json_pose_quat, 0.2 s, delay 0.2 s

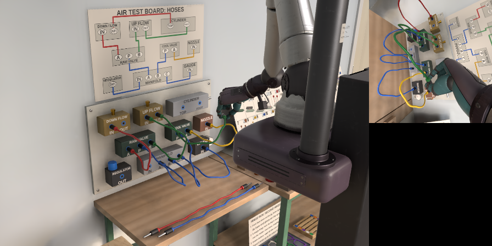R 475 -169 1147, 46 -21 -86, 65 74 16, 2, tips 14 35 124, 16 59 125, 7 45 63, -10 42 56, -22 42 51. Base. Camera -405 790 1604, 71 -61 -35, -66 -75 0
{"arm": {"position": [0.475, -0.169, 1.147], "rotation": [0.261, 0.358, 0.896, -0.013], "gripper": 0.002, "thumb": [0.014, 0.035, 0.124], "index": [0.016, 0.059, 0.125], "middle": [0.007, 0.045, 0.063], "ring": [-0.010, 0.042, 0.056], "little": [-0.022, 0.042, 0.051]}, "base": [0.000, 0.000, 0.000]}

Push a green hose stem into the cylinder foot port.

{"arm": {"position": [0.512, -0.191, 1.153], "rotation": [0.279, 0.172, 0.945, -0.009], "gripper": 0.000, "thumb": [0.017, 0.055, 0.117], "index": [0.019, 0.042, 0.119], "ring": [-0.011, 0.042, 0.056]}}
